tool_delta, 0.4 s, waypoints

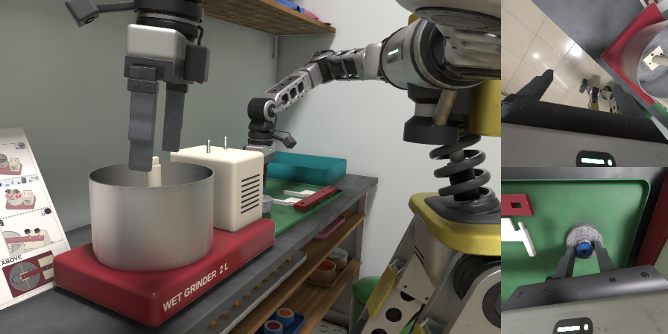R 31 262 1009, 0 100 0, -34 0 -94, 37. L -100 68 423, -10 100 0, 4 0 100, 110. Base. Camera 348, 0 20 98, 100 -3 0

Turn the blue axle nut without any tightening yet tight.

R500500500500500444463 L500500501 B500500500
